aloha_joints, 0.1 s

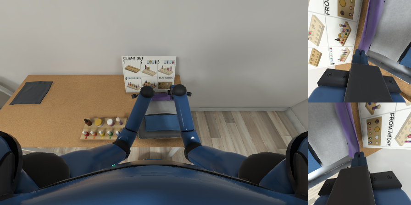R joints -11 12 101 -5 -80 -82, 615 -132 135, 55 2 -83, 83 3 55, 5. L joints -24 15 96 -14 -81 -65, 606 44 135, 56 2 -83, -83 -4 -56, 5. Torso joints 715. Base. Head 0 58. Camera 100 0 827, 53 0 -85, 0 -100 0
[-0.414, 0.262, 1.684, -0.251, -1.410, -1.138, 0.05, -0.189, 0.208, 1.761, -0.082, -1.389, -1.433, 0.05, 0.715, 0.000, 0.000, 0.000, 0.000, 1.011]

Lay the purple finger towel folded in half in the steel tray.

[-0.430, 0.218, 1.697, -0.271, -1.360, -1.113, 0.03, -0.194, 0.156, 1.779, -0.090, -1.330, -1.425, 0.04, 0.715, 0.000, 0.000, 0.000, -0.001, 1.011]
